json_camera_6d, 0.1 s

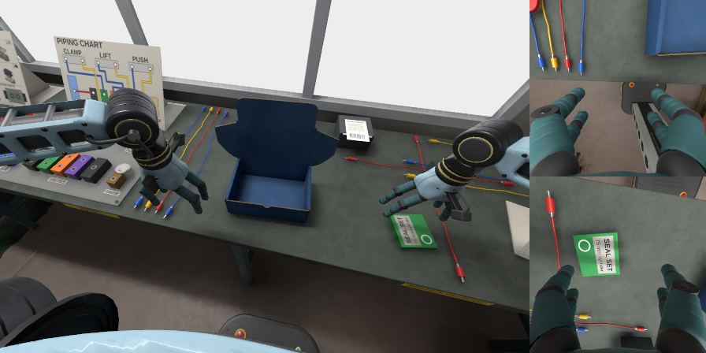R 370 79 531, 0 61 79, -100 -6 5, 112, tips 19 -66 131, 19 66 132, -19 66 131, -19 -66 131. L -195 51 492, 0 62 79, 98 16 -13, 88, tips 18 52 131, 19 -52 131, -19 -52 131, -19 52 131. Base. Head 11 52. Camera 578, 0 -62 -78
{"right": {"position": [0.370, 0.079, 0.531], "rotation": [-0.082, 0.787, -0.612, -0.997, -0.063, 0.052], "gripper": 0.112, "thumb": [0.019, -0.066, 0.131], "index": [0.019, 0.066, 0.132], "middle": [-0.019, 0.066, 0.131], "ring": [-0.019, -0.066, 0.131]}, "left": {"position": [-0.195, 0.051, 0.492], "rotation": [0.201, -0.770, 0.606, 0.980, 0.156, -0.127], "gripper": 0.088, "thumb": [0.018, 0.052, 0.131], "index": [0.019, -0.052, 0.131], "middle": [-0.019, -0.052, 0.131], "ring": [-0.019, 0.052, 0.131]}, "base": [0.000, 0.000, 0.000], "head": [0.196, 0.900]}

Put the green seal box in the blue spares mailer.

{"right": {"position": [0.407, 0.089, 0.524], "rotation": [-0.077, 0.785, -0.615, -0.997, -0.059, 0.050], "gripper": 0.112, "thumb": [0.019, -0.066, 0.131], "index": [0.019, 0.066, 0.132], "middle": [-0.019, 0.066, 0.131], "ring": [-0.019, -0.066, 0.131]}, "left": {"position": [-0.195, 0.051, 0.492], "rotation": [0.201, -0.769, 0.606, 0.980, 0.156, -0.127], "gripper": 0.088, "thumb": [0.018, 0.052, 0.131], "index": [0.019, -0.052, 0.132], "middle": [-0.019, -0.051, 0.131], "ring": [-0.019, 0.051, 0.131]}, "base": [0.000, 0.000, 0.000], "head": [0.196, 0.900]}
